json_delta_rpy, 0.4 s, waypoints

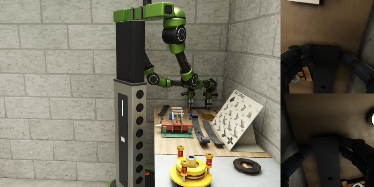R 660 -94 857, 0 0 -100, -62 -78 1, 53, tips 0 -37 146, 12 32 147, -12 32 147. L 538 7 857, -1 -1 -100, 63 78 -1, 52, tips 0 36 145, 12 -34 147, -12 -34 147. Base. Camera -985 -1300 1435, 58 78 -23, 80 -59 1

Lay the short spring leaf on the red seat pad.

{"right": {"position": {"x": 0.0, "y": 0.0, "z": -4.0}, "rotation": {"roll": -0.6, "pitch": 0.4, "yaw": 0.4}, "grip": 0.23, "thumb": {"thumb_x": 0.0, "thumb_y": 8.1, "thumb_z": -0.1}, "index": {"index_x": 0.0, "index_y": -7.6, "index_z": 0.0}, "middle": {"middle_x": 0.0, "middle_y": -7.7, "middle_z": -0.2}}, "left": {"position": {"x": -0.6, "y": -0.6, "z": -4.1}, "rotation": {"roll": -0.8, "pitch": 0.3, "yaw": 0.3}, "grip": 0.25, "thumb": {"thumb_x": 0.0, "thumb_y": -5.0, "thumb_z": 0.0}, "index": {"index_x": 0.0, "index_y": 1.8, "index_z": 0.0}, "middle": {"middle_x": 0.0, "middle_y": 6.1, "middle_z": 0.0}}, "base": {"forward": -0.2, "left": 0.2, "turn_left": 0.0}}
